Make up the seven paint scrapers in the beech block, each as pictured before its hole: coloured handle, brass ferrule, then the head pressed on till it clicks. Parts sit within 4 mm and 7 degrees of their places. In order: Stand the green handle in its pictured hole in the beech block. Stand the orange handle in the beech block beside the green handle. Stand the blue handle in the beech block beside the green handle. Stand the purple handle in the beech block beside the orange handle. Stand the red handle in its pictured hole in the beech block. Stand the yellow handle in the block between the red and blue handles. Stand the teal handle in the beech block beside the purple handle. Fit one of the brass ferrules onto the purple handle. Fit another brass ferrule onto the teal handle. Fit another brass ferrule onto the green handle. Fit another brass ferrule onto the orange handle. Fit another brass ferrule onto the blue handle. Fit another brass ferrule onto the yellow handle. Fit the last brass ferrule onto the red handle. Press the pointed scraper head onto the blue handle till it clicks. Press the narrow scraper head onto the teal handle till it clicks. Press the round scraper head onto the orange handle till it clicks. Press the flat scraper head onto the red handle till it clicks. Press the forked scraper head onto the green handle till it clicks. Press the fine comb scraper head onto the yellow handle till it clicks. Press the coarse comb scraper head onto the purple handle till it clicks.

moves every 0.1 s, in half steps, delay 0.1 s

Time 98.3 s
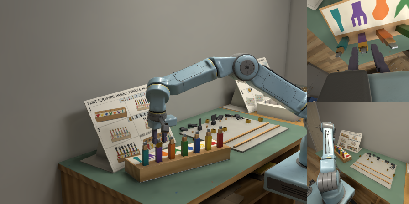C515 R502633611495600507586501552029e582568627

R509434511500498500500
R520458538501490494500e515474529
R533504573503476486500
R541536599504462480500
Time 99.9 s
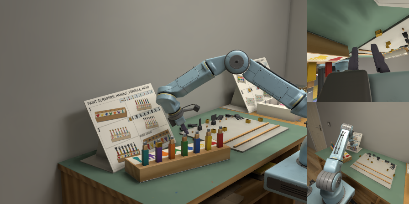C515 R539655691549585519474493596029e584573669

R537538575493480485500
R529532550495492494500
R520526524
R511516509
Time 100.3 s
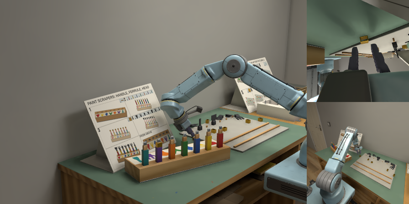C515 R546662703553582520465499594029e586577677

R504508504
hold
hold
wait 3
R504510504500498498500
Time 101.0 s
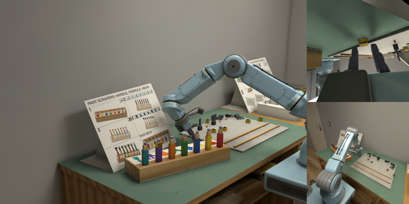C515 R547663703553583520465499594029e586577677

R509520509
R511522511502498500500
R511518507
R506510503
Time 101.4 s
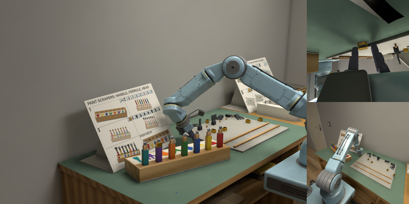C515 R549667705553582522464499593029e586578678

R502504502
hold
hold
hold
R500500500500500500471
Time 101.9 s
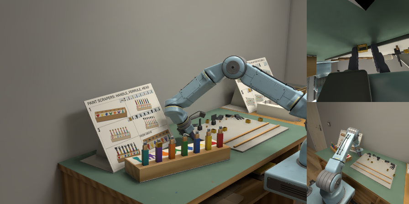C515 R549668705553582522464499593029e586578679

hold
hold
hold
hold
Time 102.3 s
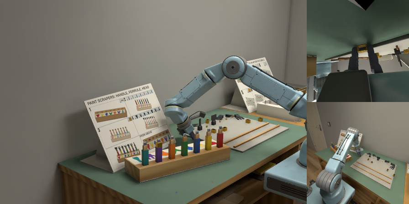C515 R549668705553582522464499593020e586578679

hold
R500490498
R500472496
R493454485502502502500
